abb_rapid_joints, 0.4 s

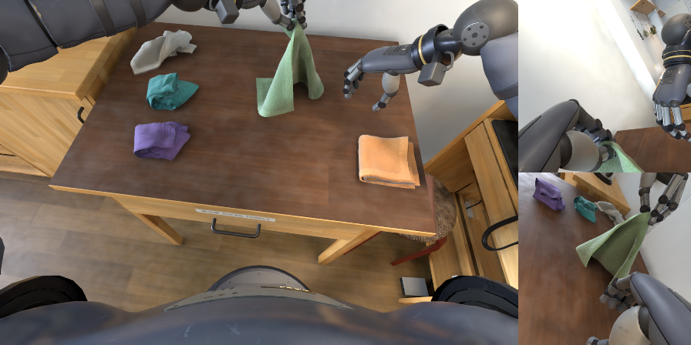R joints 47 56 -39 109 79 -73 -10, 518 -229 933, 0 0 -100, 64 77 0, 50, tips 15 14 124, 21 79 125, 4 79 125, -12 80 122, -27 82 110. L joints 90 27 -94 82 133 -19 -36, 621 -77 1037, 13 -58 -81, -41 71 -57, 0, tips 16 -39 125, 23 -53 126, 4 -50 125, -12 -47 122, -27 -49 109. Torso joints 655. Base. Head 0 62. Camera 115 0 1347, 47 0 -88, 0 -100 0
T_ROB_R: MoveAbsJ [47.1,56.0,-39.2,109.0,78.5,-72.6,-10.2], vmax, fine, tool0;
T_ROB_R: g_MoveTo 50.1;
T_ROB_R: Set_thumb [15.0,14.1,124.0];
T_ROB_R: Set_index [21.1,79.3,125.3];
T_ROB_R: Set_middle [4.2,79.2,125.1];
T_ROB_R: Set_ring [-12.1,80.3,121.8];
T_ROB_R: Set_little [-27.2,81.6,109.7];
T_ROB_L: MoveAbsJ [89.8,27.0,-93.7,82.2,133.0,-19.0,-36.4], vmax, fine, tool0;
T_ROB_L: g_MoveTo 0.0;
T_ROB_L: Set_thumb [16.2,-39.5,125.2];
T_ROB_L: Set_index [22.5,-52.7,126.4];
T_ROB_L: Set_middle [4.2,-49.7,124.5];
T_ROB_L: Set_ring [-12.3,-47.4,122.0];
T_ROB_L: Set_little [-27.2,-49.0,109.3];
Set_torso [654.9];
Set_base [0.0,0.0,0.0];
Set_head [0.0,62.0];

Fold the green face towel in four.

T_ROB_R: MoveAbsJ [47.0,56.1,-39.2,109.1,78.5,-72.5,-10.2], vmax, fine, tool0;
T_ROB_R: g_MoveTo 50.2;
T_ROB_R: Set_thumb [15.1,13.9,124.0];
T_ROB_R: Set_index [21.1,78.8,125.6];
T_ROB_R: Set_middle [4.2,78.8,125.5];
T_ROB_R: Set_ring [-12.1,80.1,121.8];
T_ROB_R: Set_little [-27.2,81.5,109.7];
T_ROB_L: MoveAbsJ [108.9,24.0,-106.9,81.5,132.6,-29.5,-20.6], vmax, fine, tool0;
T_ROB_L: Set_thumb [19.9,-75.8,106.4];
T_ROB_L: Set_index [18.5,-30.3,116.3];
T_ROB_L: Set_middle [4.9,-41.8,120.0];
T_ROB_L: Set_ring [-12.3,-47.6,121.9];
T_ROB_L: Set_little [-27.1,-49.8,109.3];
Set_base [0.2,0.0,0.0];
